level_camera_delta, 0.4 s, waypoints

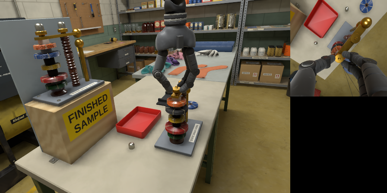R 80 204 518, 0 100 1, 99 0 13, 17, tips 0 -21 176, 15 19 177, -15 18 178. Base. Camera 1306, -3 41 91, 100 8 0

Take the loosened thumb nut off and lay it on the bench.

R501499498499410499485t500514495i500490497m500490496 B500500500
